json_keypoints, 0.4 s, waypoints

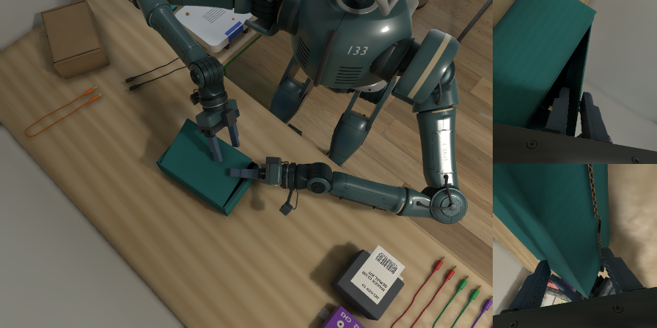R 428 -106 889, 40 48 -78, -90 6 -42, 67. L 468 -49 885, 43 -89 -17, 33 -2 94, 16. Base. Camera 701 158 1725, -30 -22 -93, -55 83 -2
{"right": {"points": [380.1, -164.0, 982.5, 467.3, -108.7, 907.5, 388.9, -103.2, 870.7]}, "left": {"points": [416.1, 56.9, 904.9, 473.8, -49.8, 901.8, 461.9, -49.2, 867.7]}, "base": [0.0, 0.0, 0.000]}

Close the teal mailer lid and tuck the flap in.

{"right": {"points": [380.5, -164.4, 980.8, 466.8, -109.4, 904.7, 388.6, -104.0, 868.8]}, "left": {"points": [396.1, 99.0, 917.7, 454.8, -7.4, 915.5, 441.9, -6.8, 879.2]}, "base": [0.1, 0.1, 0.000]}
